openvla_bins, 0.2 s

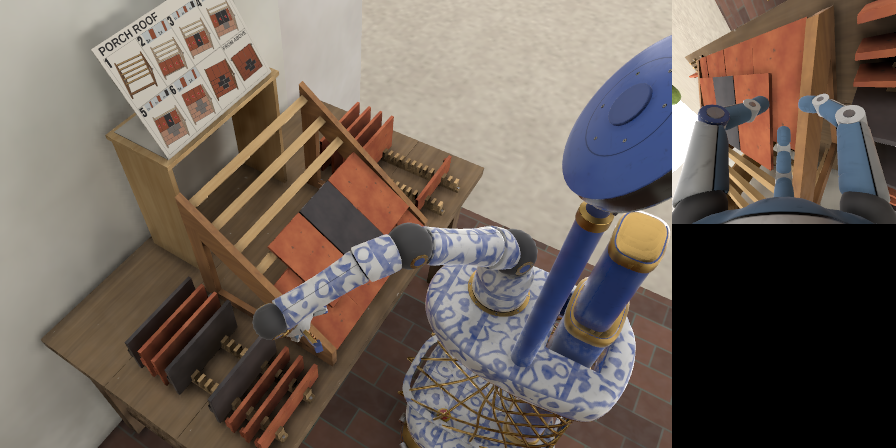R -72 225 1441, 25 9 96, -94 27 22, 40, tips 0 -28 146, 24 14 146, -24 14 146. Base. Camera 2173, -1 -63 -78

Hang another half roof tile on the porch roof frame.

125 149 121 114 131 153 72 128 128 128 128 128 128 128 128 128 128 128 128
